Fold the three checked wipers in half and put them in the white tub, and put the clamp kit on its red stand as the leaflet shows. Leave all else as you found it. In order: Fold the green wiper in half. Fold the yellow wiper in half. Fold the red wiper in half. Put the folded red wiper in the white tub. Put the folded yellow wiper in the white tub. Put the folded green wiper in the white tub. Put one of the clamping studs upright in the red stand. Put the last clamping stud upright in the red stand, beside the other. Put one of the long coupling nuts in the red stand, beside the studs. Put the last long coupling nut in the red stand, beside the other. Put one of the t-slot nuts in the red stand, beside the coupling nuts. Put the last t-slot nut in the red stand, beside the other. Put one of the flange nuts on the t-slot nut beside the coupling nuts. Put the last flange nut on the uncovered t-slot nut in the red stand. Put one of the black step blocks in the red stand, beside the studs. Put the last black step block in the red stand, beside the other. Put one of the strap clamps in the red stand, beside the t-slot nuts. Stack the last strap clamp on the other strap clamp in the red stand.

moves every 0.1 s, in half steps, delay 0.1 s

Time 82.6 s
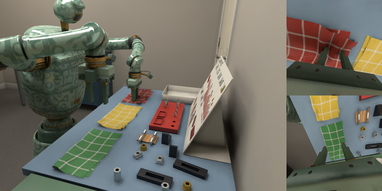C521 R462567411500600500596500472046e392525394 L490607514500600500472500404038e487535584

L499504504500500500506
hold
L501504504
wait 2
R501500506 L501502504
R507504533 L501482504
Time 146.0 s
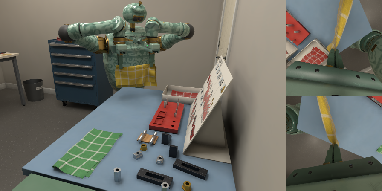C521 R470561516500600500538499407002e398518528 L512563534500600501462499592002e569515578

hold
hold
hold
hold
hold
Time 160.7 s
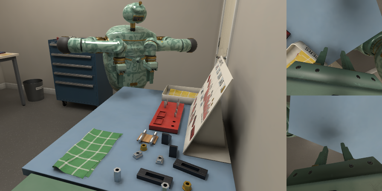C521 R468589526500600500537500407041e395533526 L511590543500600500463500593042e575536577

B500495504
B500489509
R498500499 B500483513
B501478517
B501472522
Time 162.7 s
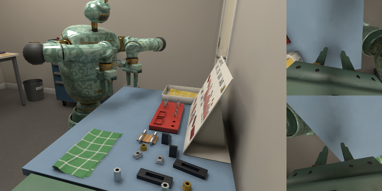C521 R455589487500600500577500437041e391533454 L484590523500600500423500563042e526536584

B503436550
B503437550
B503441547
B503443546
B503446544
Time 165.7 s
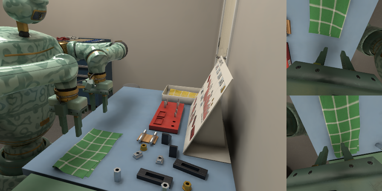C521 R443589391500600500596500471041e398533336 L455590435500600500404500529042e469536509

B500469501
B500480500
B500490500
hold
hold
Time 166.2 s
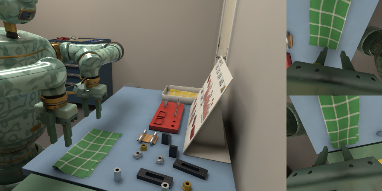C521 R439589380500600500596500471041e394533323 L452590424500600500404500529042e465536496

hold
hold
R494516499 L494516499
R490532499 L490532497500500498500
R488538500 L489538495499500496500
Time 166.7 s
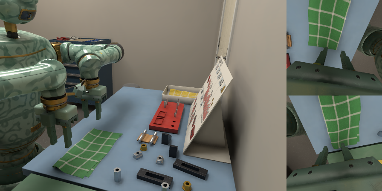C521 R439591380500600500596500472041e394534322 L452592424500600500404500529042e465537496

R486538498500500498500 L489538495
R488538500 L490538497498500498500
R490536499 L490538497498500498500
R492534499 L494534499
R494530499 L496530499
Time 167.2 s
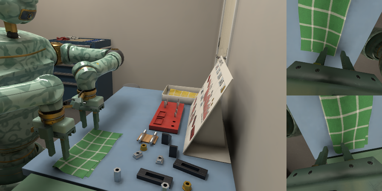C521 R436602380501600500596499472041e393539321 L449602423502600499404502528042e465544494

R496518501 L496518499
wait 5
R498498500
hold
hold
hold
R500502500 L500502500
L500504500
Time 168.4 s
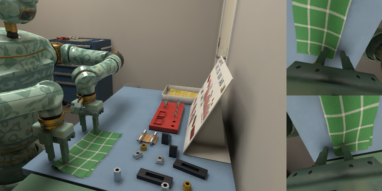C521 R436605379501600500596499472041e392541321 L449606423502600499404502528042e465547494

R498504500 L498504500
R498504500 L498504502
R498504500 L500504502
R500504500 L500506500
R500504500 L500506500
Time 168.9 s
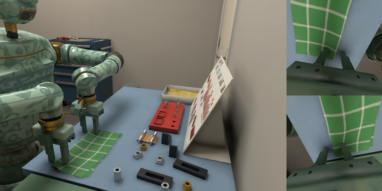C521 R436606379501600500596499472041e392542321 L449607423502600499404502529042e465548494

R500504500 L498504500
R500504500 L498506500
hold
hold
R500504500500500500495 L500504500500500500494
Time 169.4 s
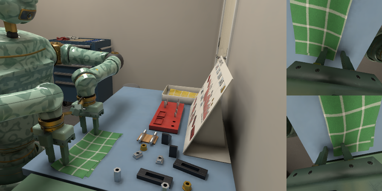C521 R436606379501600500596499472041e392542321 L449608423503600499404503528042e465548494

R502504500
R504504499500500502495 L500506500500500502495
R506504499
R508504497500500500496 L500504500500500502495
R510504497
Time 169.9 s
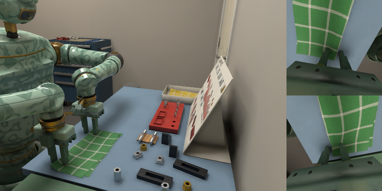C521 R436606379501600499596499472031e393542321 L449608423503600499404504528032e465548494

R510504497500500500495 L500504500500500502494
R510504497 L502504500
R508504497502500500495 L502506500500500502495
R510504497
R510504497500500500495 L502504500500500500494
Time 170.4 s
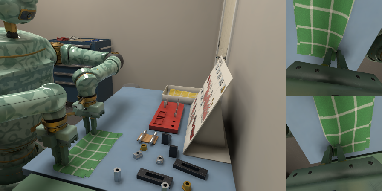C521 R439606379502600500596498472016e393542322 L450607423503600499404503528017e465548494

R512504496 L504504497
R510504497
R508504497500500500500 L506504499
hold
hold
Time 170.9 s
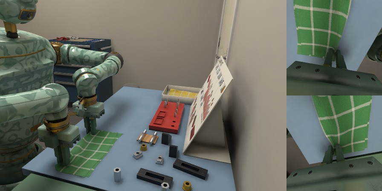C521 R440606378501600500596499472012e394542322 L450607423503600499404503529012e465548494

hold
R504504497500500500494 L504506499500498500494
R504504497500500500494 L504506499500498500494
hold
hold
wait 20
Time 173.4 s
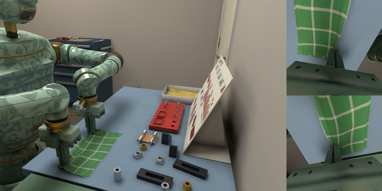C521 R440606378501600500596499472003e394542322 L450607423502600499404503528004e465548494

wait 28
R500500500 L500500500500500500500
hold
hold
hold
hold
hold
R500500500 L500500500
hold
hold
hold
R498500500500500500506 L500500500500500500505
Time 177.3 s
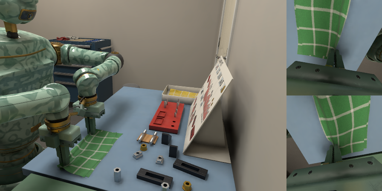C521 R441606378501600500596499472003e394542322 L450607423502600499404502528004e465548494

hold
hold
R500500500
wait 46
R500500500500500500495 L498500500500500500495
hold
hold
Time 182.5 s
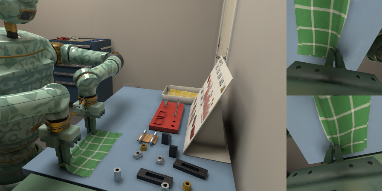C521 R441606378501600500596499472003e394542322 L450607422502600499404502528002e465548494

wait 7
L500500502
hold
hold
R500490498 L504492499
R499480496 L506482499
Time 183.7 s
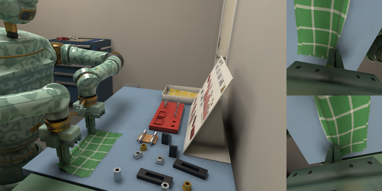C521 R441606378501600500596499472002e394542322 L450607423502600499404502528002e465548494

R500472498 L506474499502500502500
R500470500 L504470499
R502468500 L504466499
R502466500 L504464499500500502500
R502460498 L506462499
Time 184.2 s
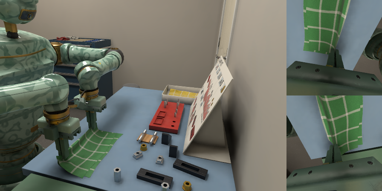C521 R441599378501600500596499472002e394538322 L452600422501600500404501528002e465543494

R504458497 L508458499
R506456499 L508456499
R506454499 L510452497
R506454497 L510454497
R506452497 L510454497
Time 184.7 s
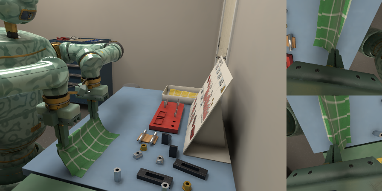C521 R442587378501600500596499472002e394533322 L454588421500600500404500528002e465535494

R506452499 L510452499
R506452499 L508452499
R504452499 L506452499
R502450500 L504450499502502500500
R502450498 L504450499
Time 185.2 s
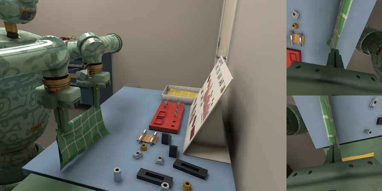C521 R444574377501600500596499472002e394526324 L457575421500600500404500528002e464526493

R502450500 L502450500
R502450500 L502450500e492472499
R500452500 L502452500e492474497
R500470500 L502470500e494482499
L500490500e498494498
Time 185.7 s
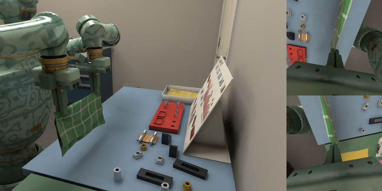C521 R444561377501600500596499472002e393519325 L458563420500600500404500529002e461517492

hold
hold
R498498500
hold
hold
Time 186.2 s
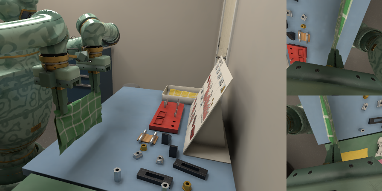C521 R445561377501600500596499472002e394518326 L458562420500600500404500529002e461517492

hold
hold
hold
hold
hold
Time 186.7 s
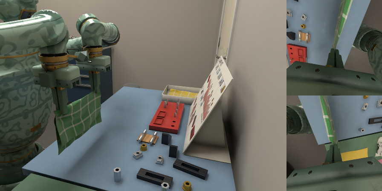C521 R445561377501600500596499472002e394518326 L458562420500600500404500529002e461517492

hold
hold
hold
hold
hold
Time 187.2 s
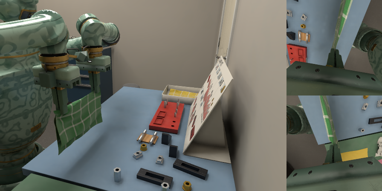C521 R445561377501600500596499472002e394518326 L458562420500600500404500529002e461517492

hold
B500504500
B500512500
B499523500
B499535500
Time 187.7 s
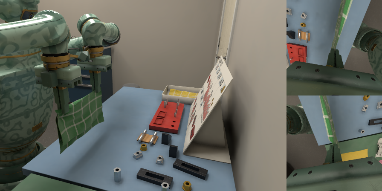C521 R445561380501600500596499472002e394518328 L459562423500600501404500529002e462517494

B499545500
B499552499
B498558499
B498563500
B498567500
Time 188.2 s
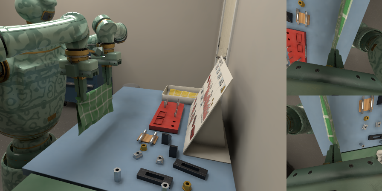C521 R452561406501600500596499472002e400518351 L465562449500600501404500529002e468517518

B498565500
B498563499
B498558499
B499553500
B499545500
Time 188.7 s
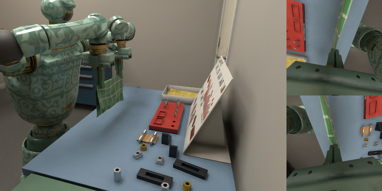C521 R460561438501600500596499471002e408518384 L473562482500600500404500529002e476517551

B499535500
B499525500
B499513500
B500505499
B500506495
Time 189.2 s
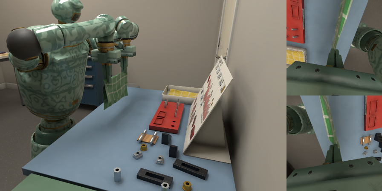C521 R464561452501600500596499471002e412518401 L477562496500600500404500529002e480517567

B500513489
B500520484
B501527479
B501533473
B501539468
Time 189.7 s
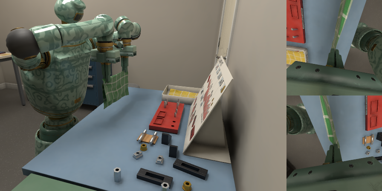C521 R462561456501600500594499466002e409518407 L478562498500600500406500534002e484517569

B502546464
B502552459
B502555456
B503560453
B503564450
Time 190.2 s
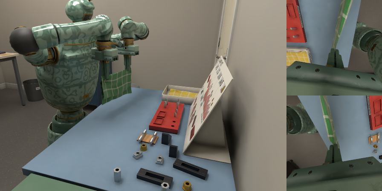C521 R459561467501600500588499453002e400518425 L481562507500600500412500548002e497517576

B503567447
B503570444
B504570444
B504574441
B504573442
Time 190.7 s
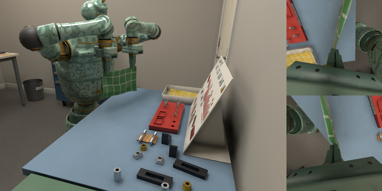C521 R458561483501600500577499436002e391518453 L487562517500600500424500564002e517517581

B504574442
B504573443
B503572443
B503568446
B503565448
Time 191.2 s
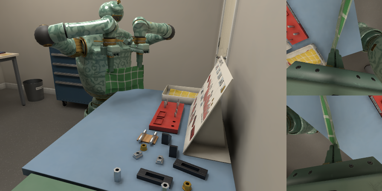C521 R460561500500600500561499421002e389518485 L497562527500600500439500579002e539517583

B503563450
B503559454
B502554458
B502549461
B501543466
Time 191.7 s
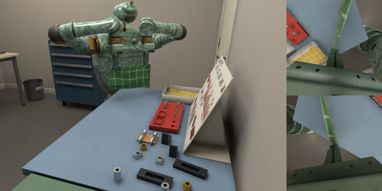C521 R465561513500600500547499412002e392518511 L505562533500600500454500589002e558517581

B501537471
B501531476
B500525481
B500518485
B500510491
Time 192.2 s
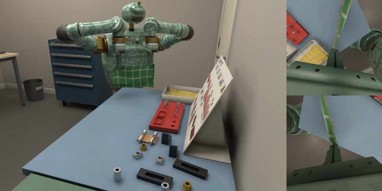C521 R469561519500600500538499408002e396518526 L511562536500600500462500593002e568517579

hold
hold
hold
hold
hold
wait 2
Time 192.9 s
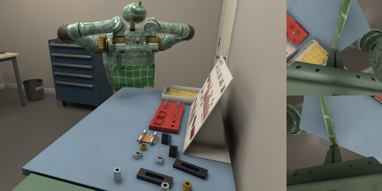C521 R468561520500600500537499407002e397518528 L511562536500600500463500593002e569517578

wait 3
R512498500498502499500 L514498497498502499500
R523496500497506498500 L527496490497506498500
R533496499497508498500 L536496486497508498500
R536496498495510497500 L541496485495510497500
R540496498495510497500 L546496481495510497500
